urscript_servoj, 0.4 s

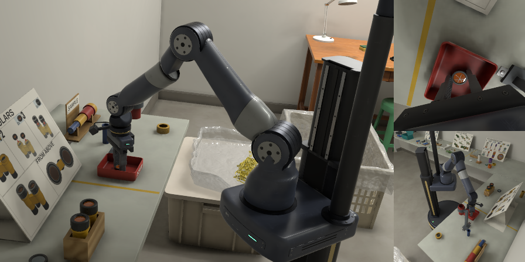R joints 60 55 75 0 49 120, 324 -447 801, 0 0 -100, 1 -100 0, 36. Torso joints 480. Base. Camera 878 844 1579, -50 -76 -41, -85 52 8
servoj([1.0388, 0.9655, 1.3156, 0.0022, 0.8571, 2.0880])
rq_move(171)
set_torso([0.480])
set_base([0.000, 0.000, 0.0000])

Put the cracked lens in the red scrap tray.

servoj([1.0407, 0.9659, 1.3132, 0.0022, 0.8599, 2.0861])
rq_move(139)
